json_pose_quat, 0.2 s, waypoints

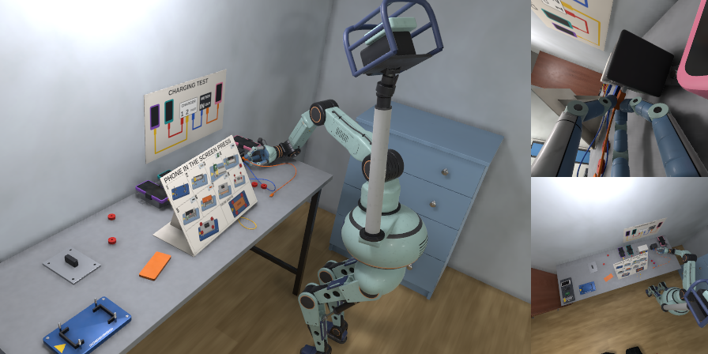R 592 -28 44, 45 89 -7, -14 -1 -99, 4, tips 0 -12 146, 4 6 144, -7 7 145. Base. Camera -389 1551 1072, 41 -75 -51, -84 -54 11
{"arm": {"position": [0.592, -0.028, 0.044], "rotation": [0.672, -0.700, 0.210, -0.116], "gripper": 0.004, "thumb": [0.000, -0.012, 0.146], "index": [0.004, 0.006, 0.144], "middle": [-0.007, 0.007, 0.145]}, "base": [0.000, 0.000, 0.000]}

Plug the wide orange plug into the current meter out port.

{"arm": {"position": [0.596, -0.028, 0.044], "rotation": [0.671, -0.700, 0.212, -0.118], "gripper": 0.021, "thumb": [0.000, 0.013, 0.131], "index": [-0.018, -0.011, 0.124], "middle": [0.020, -0.011, 0.122]}}
